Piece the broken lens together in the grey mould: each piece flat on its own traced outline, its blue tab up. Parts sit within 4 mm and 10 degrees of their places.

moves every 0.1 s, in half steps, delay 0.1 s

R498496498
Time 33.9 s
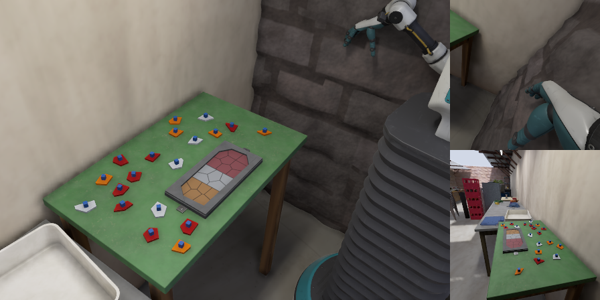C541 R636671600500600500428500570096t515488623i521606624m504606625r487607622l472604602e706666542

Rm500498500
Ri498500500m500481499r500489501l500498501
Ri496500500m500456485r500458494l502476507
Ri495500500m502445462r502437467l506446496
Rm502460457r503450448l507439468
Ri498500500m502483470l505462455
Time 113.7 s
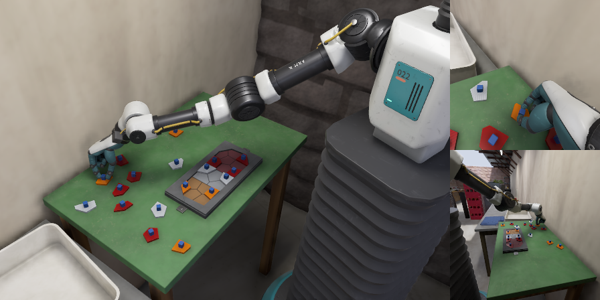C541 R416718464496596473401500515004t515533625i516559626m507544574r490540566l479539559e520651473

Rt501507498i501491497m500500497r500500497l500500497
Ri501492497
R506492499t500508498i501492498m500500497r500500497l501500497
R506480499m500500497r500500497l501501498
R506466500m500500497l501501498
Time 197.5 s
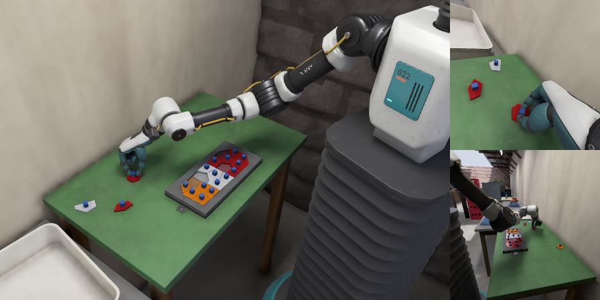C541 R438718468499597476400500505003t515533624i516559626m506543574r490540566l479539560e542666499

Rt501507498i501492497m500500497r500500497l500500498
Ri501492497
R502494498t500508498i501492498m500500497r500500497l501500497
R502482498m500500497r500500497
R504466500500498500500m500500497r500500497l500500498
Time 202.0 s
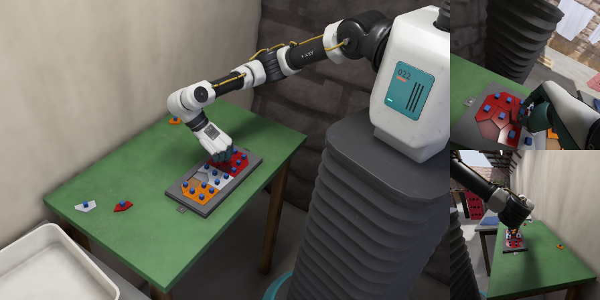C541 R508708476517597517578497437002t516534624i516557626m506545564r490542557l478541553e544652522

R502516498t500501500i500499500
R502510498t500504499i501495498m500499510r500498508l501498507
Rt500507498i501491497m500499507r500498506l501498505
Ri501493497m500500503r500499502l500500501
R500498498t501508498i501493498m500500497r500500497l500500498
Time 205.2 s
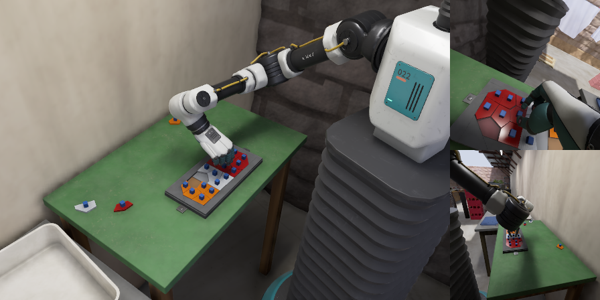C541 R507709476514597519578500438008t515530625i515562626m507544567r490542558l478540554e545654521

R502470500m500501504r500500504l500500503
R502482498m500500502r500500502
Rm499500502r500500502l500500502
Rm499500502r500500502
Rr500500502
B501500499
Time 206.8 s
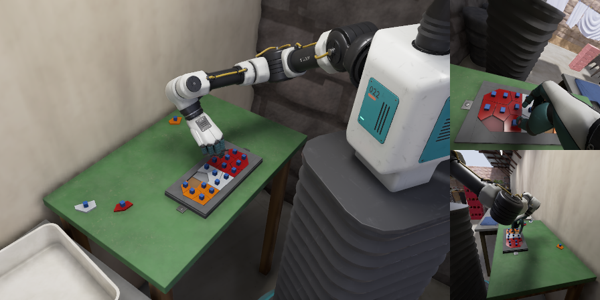C541 R501704480519597514558500418011t515528625i515565626m506543574r490540566l479539559e549649517

B519506475
B508502489
hold
hold
hold
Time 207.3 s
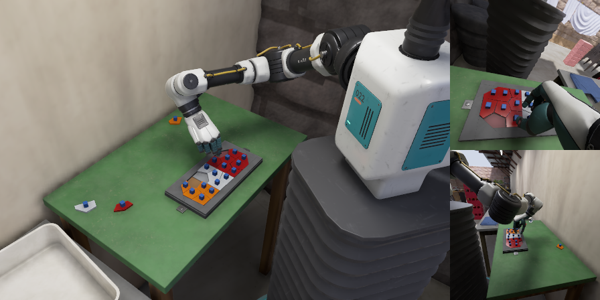C541 R500704482520597513553500415011t515528625i515565626m506543574r490540566l479539559e550648516

hold
hold
hold
hold
hold
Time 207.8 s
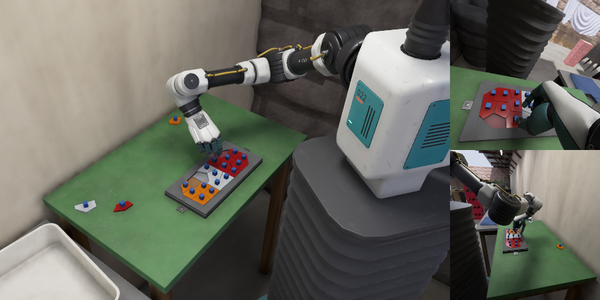C541 R500704481520597513553500415011t515528625i515565626m506543574r490540566l479539559e550649515

hold
R487498485496498506500
R470498469493494513500
R452500454488492519500
R438500445486490523500
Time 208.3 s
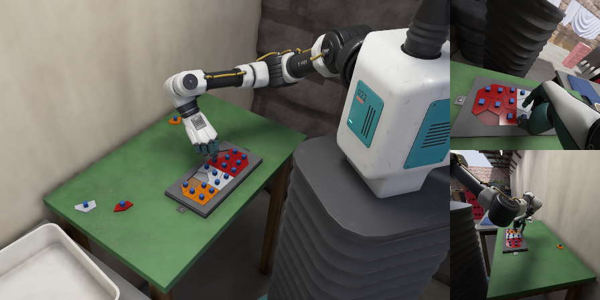C541 R496704478514599509555500416011t515528625i515565626m506543574r490540566l479539559e549651513

R427502438484490525500
R421502435482490525500
R419502437482490525500
R417502439484490525500
R417500441484490523500
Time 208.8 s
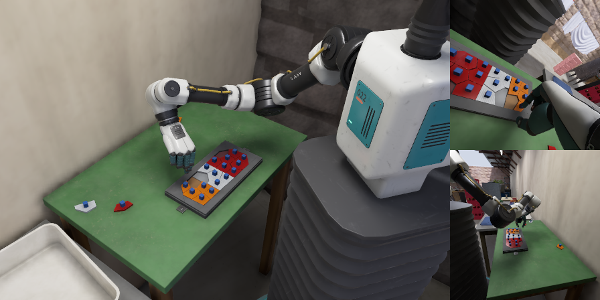C541 R475706461492599493562500422011t515528625i515565626m506543574r490540566l479539559e539664494

R415500441484490521500
R412502443484492519500
R414502443484492519500
R418500447486492519500
R424500452487494517500
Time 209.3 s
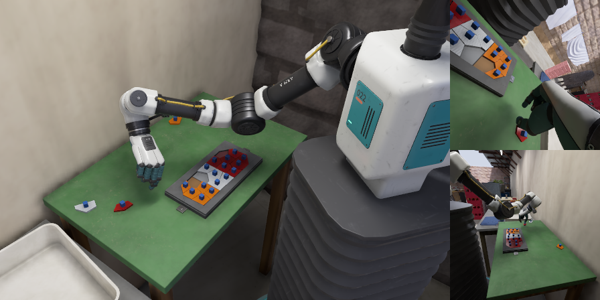C541 R451707445477595477569499427011t515528625i515565626m506543574r490540566l479539559e523664473

R439502461489496513500
R454504472493496509500
R471506482495498508500
R485508489
R496514496
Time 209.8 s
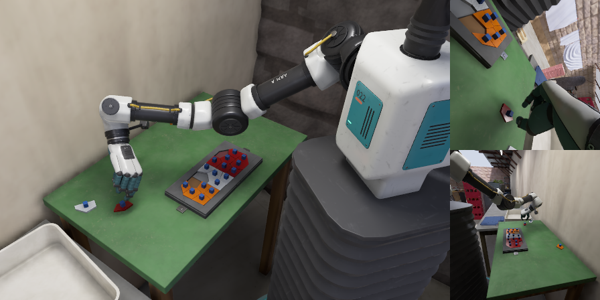C541 R437709437470590469571500430011t515528625i515565626m506543574r490540566l479539559e510655461

R500514498
R504514498
R502508498
hold
R504498498
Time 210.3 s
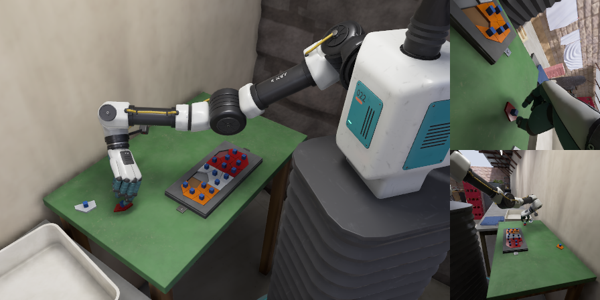C541 R436713436469590469571500430011t515528625i515565626m506543574r490540566l479539559e509653459

hold
hold
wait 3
R504494500
hold
hold
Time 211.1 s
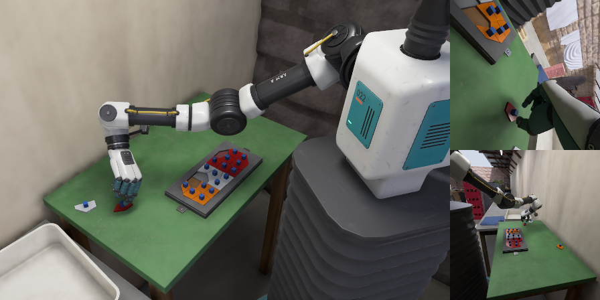C541 R437713437469590469571500430011t515528625i515565626m506543574r490540566l479539559e509653459

R504496498
hold
R502498498
R500502500498498502500
R500506500
R502510500
R504512498
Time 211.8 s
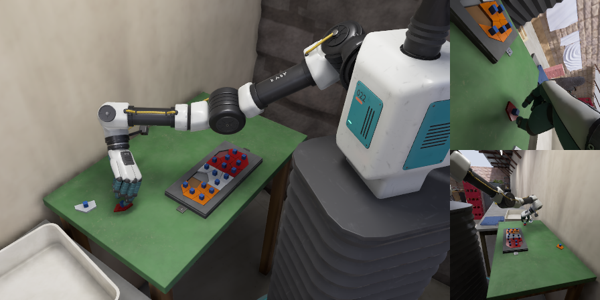C541 R436714437469589468572500430011t515528625i515565626m506543574r490540566l479539559e508652459

R504514498
R504510498t500506500i501493500
R502506498
Ri501493500
Rt500502499i500496499
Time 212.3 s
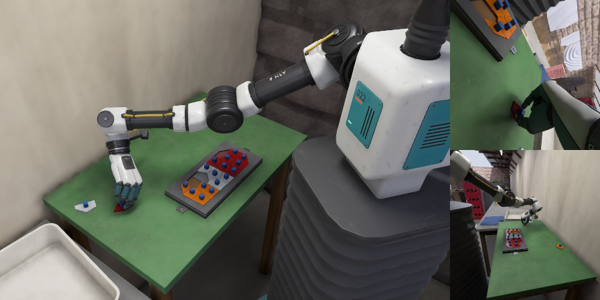C541 R436718437469589468572500430005t515532625i516561626m506543574r490540566l479539559e506650457

Rt500506498i501492497m500500499r500500498l500500499
Rt501508498i502491497m500500497r500500497l500500497
Rl501500497
R504488498i501493498m500500497r500500497
R504474498m500500497r500500497l501501498
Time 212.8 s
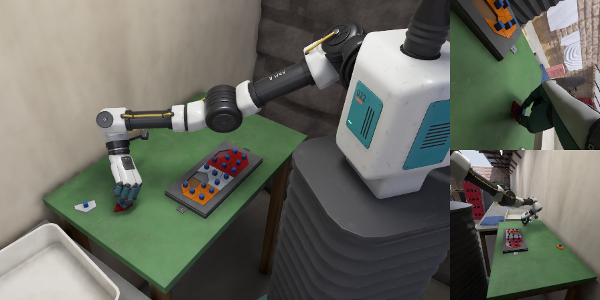C541 R436718437469589468572500430002t515534624i516557625m506544572r490540563l479539557e506650457

R506462502500506500500m500500497l500500498
R513456507500512500500m500500497r500500497l500500498
R521454510500518500500
R527458514500526500500m500500497r500501498l500501498
R533466519500534500500
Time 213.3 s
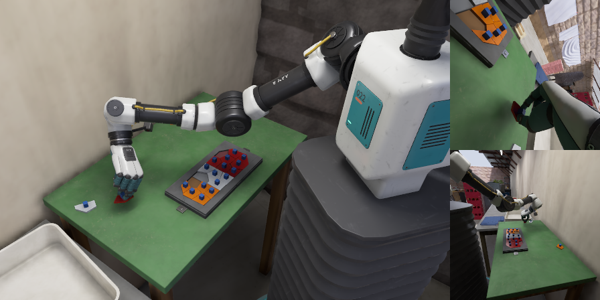C541 R438709438466590471566500425002t515534624i516557626m506544568r490540560l479539554e514658464

R534478521500538500500
R536488521498538500500m500501498r499501499l500501499
R537496519498538500500
R536498521498540500500
R534496521500540500500
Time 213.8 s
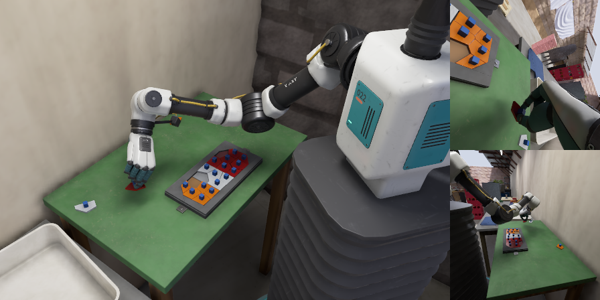C541 R446705445459590483538500407002t515534624i516557626m506545564r490542558l478541552e532668481

R534496521500540500500
R534498521500540500500
R534498521500540500500
R534498521500540502500
R532498521500538502500
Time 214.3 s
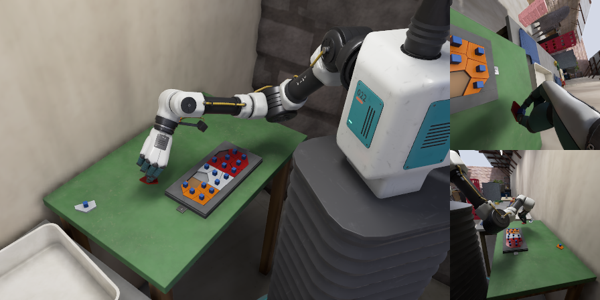C541 R455705451456590499501500400002t515534624i516557626m506545564r490542558l478541552e549668495

R532498521498538500500
R532496521498540500500
R533496519500540500500
R531498519500540500500
R530498521500540500500
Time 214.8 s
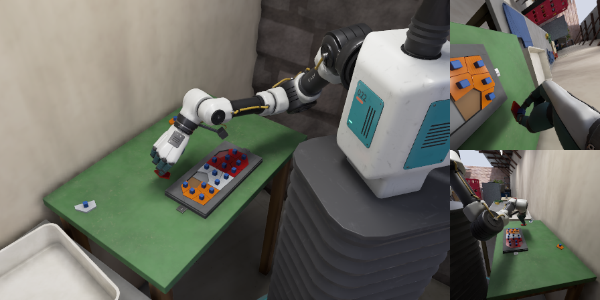C541 R464705458458590514466499406002t515534624i516557626m506545564r490542558l478541552e563666503

R530498521500540500500
R532498521500540500500
R530500521500540500500
R530498521502540500500
R530498521502540500500
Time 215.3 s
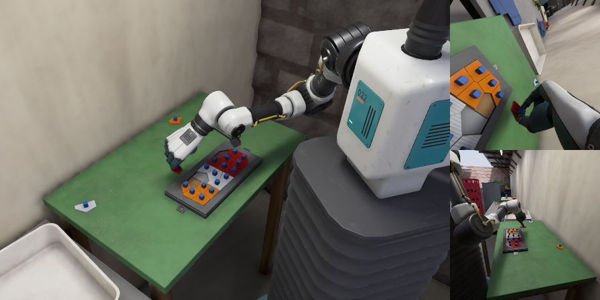C541 R472705465466590527435498424002t515534624i516557626m506545564r490542558l478541552e575667503

R530498521500540500500
R528498520500540500500
R528498522502540500500
R528500522502540500500
R528500522500540500500
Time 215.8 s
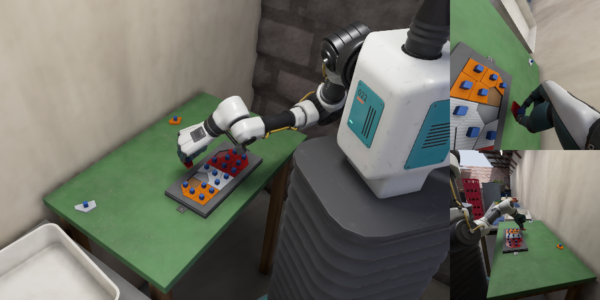C541 R481705472478590538412498453002t515534624i516557626m506545564r490542558l478541552e584672496

R530498521500540500500
R530498521500538498500
R528498522502538498500
R526498522502540500500
R526498522500540500500
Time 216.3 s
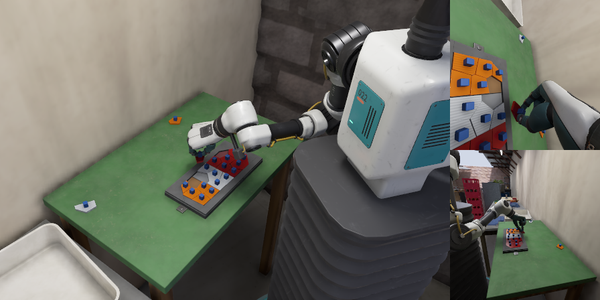C541 R489705478493590543401498487002t515534624i516557626m506545564r490542558l478541552e590675489

R528498522500540500500
R530498523502540500500
R528498522502540500500
R528498522500540498500
R528498524500538498500
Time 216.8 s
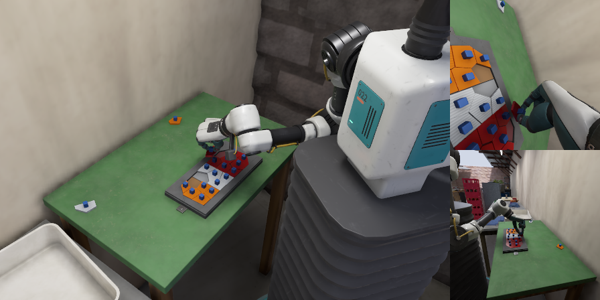C541 R498705485508590543403497524002t515534624i516557626m506545564r490542558l478541552e591677484

R528498524502538500500
R526500522502536500500
R523502518500532500500
R515508513500524498500
R509516507500516498500
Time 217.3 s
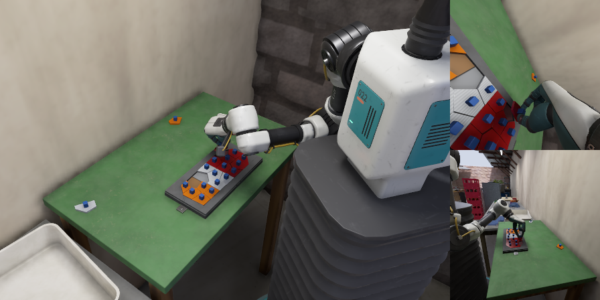C541 R505705492522590538416497555002t515534624i516557626m506545564r490542558l478541552e590676485

R504520502
R502520498502502500500
R500518498
R498512496
R498506498
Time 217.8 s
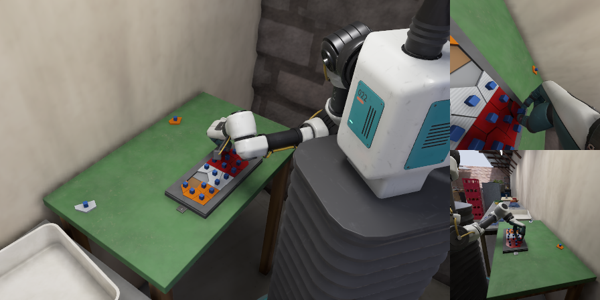C541 R507711493525590536421497561002t515534624i516557626m506545564r490542558l478541552e591677483

hold
hold
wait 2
R498498496
R496498496
R494498496
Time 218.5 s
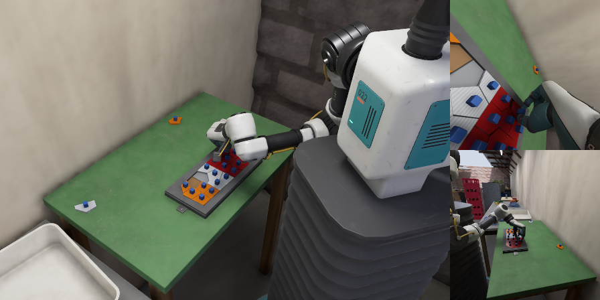C541 R507712493525590536420497561002t515534624i516557626m506545564r490542558l478541552e591677483

hold
hold
hold
R496500500500502500500
R494504501500506500500
R496506502
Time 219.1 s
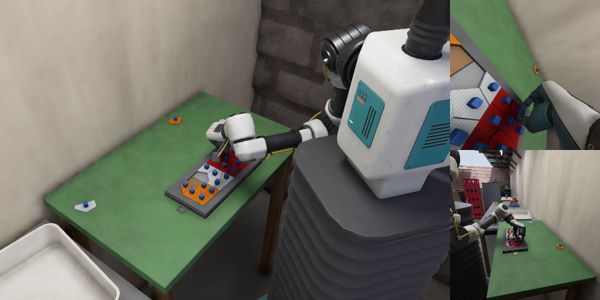C541 R506712493525590536421497561002t515534624i516557626m506545564r490542558l478541552e590678482

R498508498
R498506498
R498504498
R500502498
hold
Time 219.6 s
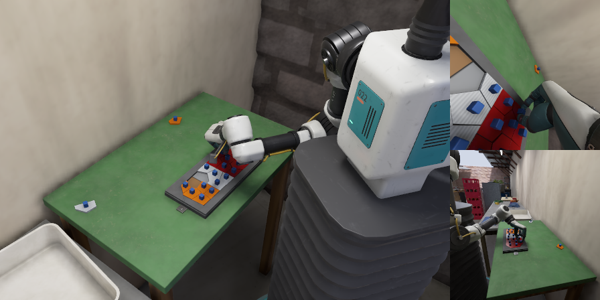C541 R506714493526590536422497563002t515534624i516557626m506545564r490542558l478541552e589678482

hold
Ri501494498
hold
hold
R500500498
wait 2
Rt500504499i500497499
R500502498t500499500i500499500
Rt500498500i500502500
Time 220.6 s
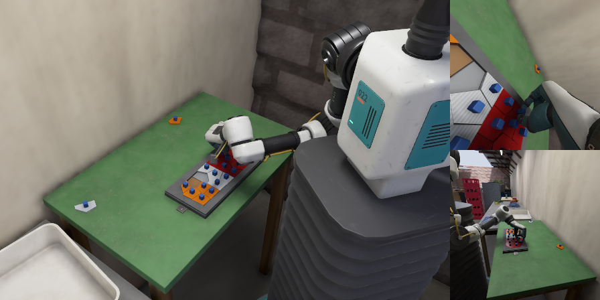C541 R506714493526590536422497563002t515534624i516558626m506545564r490542558l478541552e589678482

R500498498t500496500i499504500
R500486498
R498472500500502500500t500499500i500501500
R491464507498506504500t501497500i500505500m500499503r500500502l500499502
R480464518494512505500t500497500m500498504r500499504
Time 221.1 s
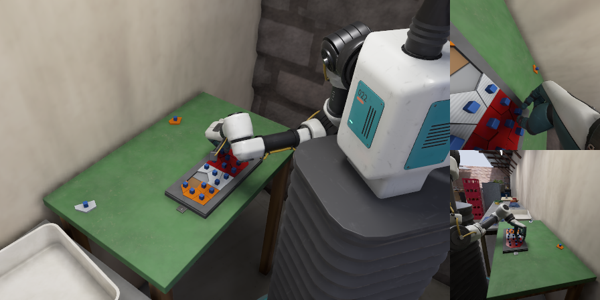C541 R506711494526590535423497564007t515531624i516561626m506545564r490542558l478541552e589678483

R471470534487520509500m500500503l500498505
R460476545485526515500t500499500m500498504r500500504
R458486551485530517500m500498504r500501503l500500503
R460492551485530517500m500499504r500500502l501500502
R460494549487530517500r500500502l501500502
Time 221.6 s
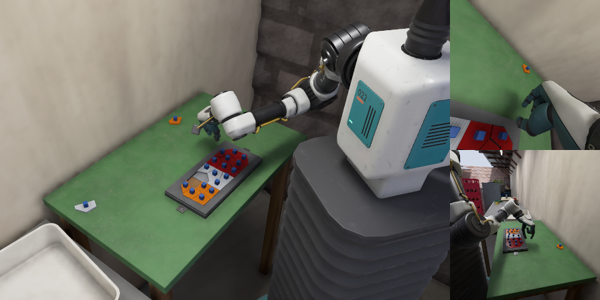C541 R497706504521596519438498579011t515528624i516566626m506542571r490541564l478539557e578665506

R460496547486530519500m500501502
R460496547488532521500r500499501
R460496547490532521500m500501502r500499501
R460498547490530521500
R460496549492530521500
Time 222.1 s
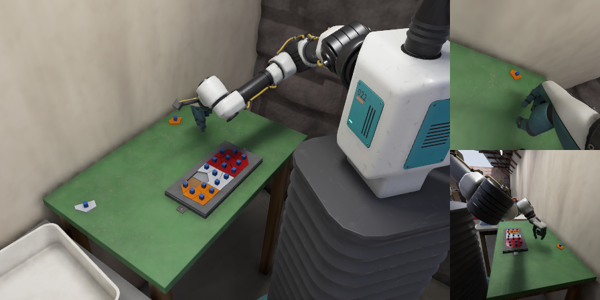C541 R486706517506600504463499593011t515528624i516566626m506543574r490540566l479539559e566641523

R460496549494530522500
R460496547494530524500
R462498547496530524500
R462498547498530524500
R462498545498530524500
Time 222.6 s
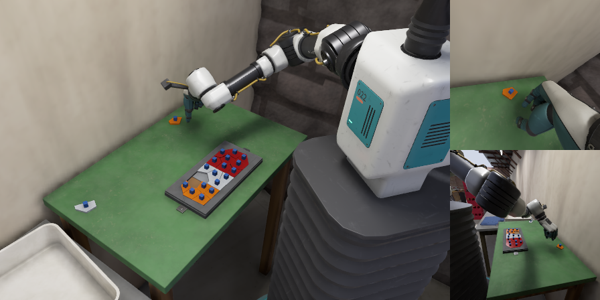C541 R474706530486599499490500599012t515528624i516566626m506543574r490540566l479539559e561636525

R462498545500528524500
R466500541500526520500
R473506532503522516500
R480510522503516512500
R489516511501510508500
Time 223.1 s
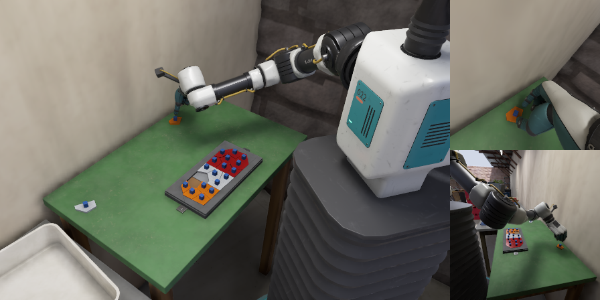C541 R465707541469595504513500599012t515528624i516566626m506543574r490540566l479539559e558649517

R496520504
R500520500
R500516498
R500510498
R500504498
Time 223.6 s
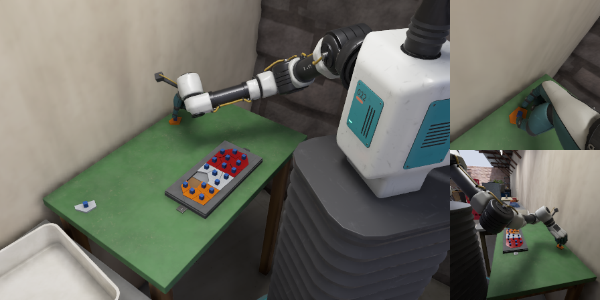C541 R464713543467594505516500599012t515528624i516566626m506543574r490540566l479539559e556656512

R502500498
hold
hold
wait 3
R502494498
hold
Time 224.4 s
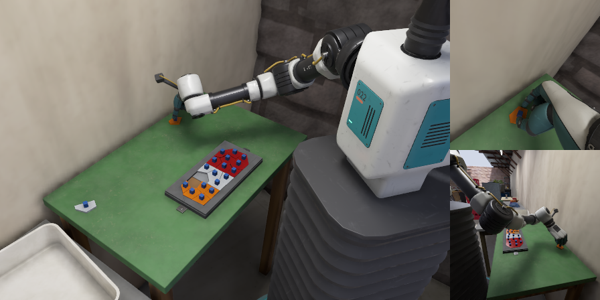C541 R464713543467594505516500599012t515528624i516566626m506543574r490540566l479539559e556656511

hold
hold
R498508500502500502500
R498518500
R498520498
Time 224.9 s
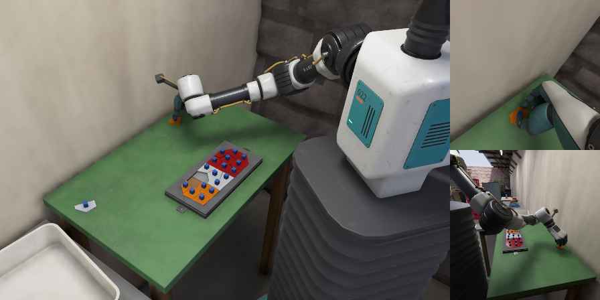C541 R464714543466594506516500599012t515528624i516566626m506543574r490540566l479539559e557657511

R500516498t500505500i500495500
R500510498
Rt500505500i500494500
R500498498t500504500i500495500
Rt500501499i500497499
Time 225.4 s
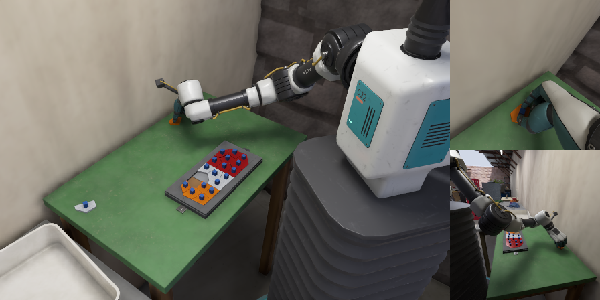C541 R463718543466594506516500599004t515533624i516560626m506543574r490540566l479539559e556660508

Rt500506498i501493498m500500498r500500499l500500499
Rt500507498i501493498m500500497r500500497l501500497
R500494498t500504499i500497499m500500497
R500482498m500500497r500500497
R502466496m500500497r500501498l500501498
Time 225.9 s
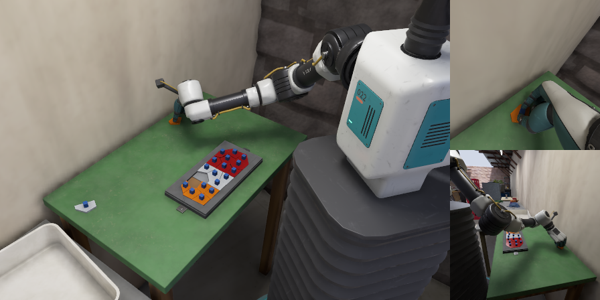C541 R463718543466594506516500599002t515534624i516558625m506543571r490540563l479539557e556660508

R505450488500496500500r500501498
R508442473500490500500
R515450445500480500500
R521464419500472500500
R526482404500466500500
